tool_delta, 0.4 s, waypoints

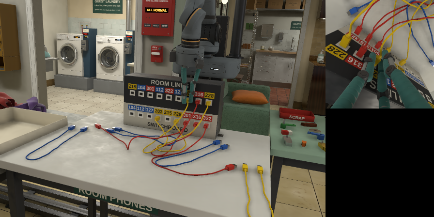R 101 242 1049, 1 99 15, -49 14 -86, 18. Base. Camera 396, 1 26 97, 100 -5 0

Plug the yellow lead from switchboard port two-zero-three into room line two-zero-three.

R500500500500500500515 B500500500
